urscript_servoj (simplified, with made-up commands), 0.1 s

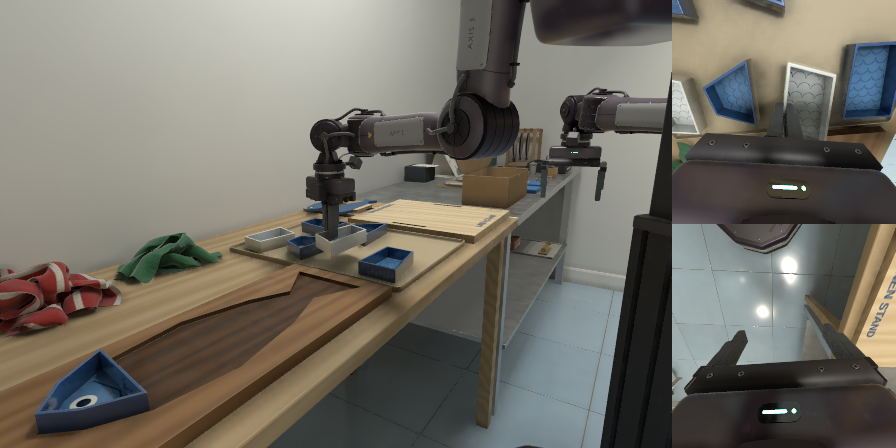R joints -11 1 0 108 13 -96 30, 392 -246 109, 0 0 -100, 68 73 0, 110. L joints -2 0 17 92 47 -90 54, 389 383 70, 0 0 -100, -88 -47 -1, 3. Torso joints 836. Base. Camera -477 589 314, 94 -24 -25, -25 -97 -3
right: servoj([-0.1945, 0.0246, -0.0024, 1.8764, 0.2315, -1.6835, 0.5314])
right: rq_move(0)
left: servoj([-0.0284, -0.0047, 0.3006, 1.6098, 0.8255, -1.5740, 0.9370])
left: rq_move(247)
set_torso([0.836])
set_base([0.000, 0.000, 0.0000])

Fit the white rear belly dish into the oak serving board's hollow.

left: servoj([-0.0823, -0.0073, 0.3722, 1.6849, 0.8237, -1.6125, 0.8946])
left: rq_move(254)
set_base([0.000, 0.000, -0.0002])
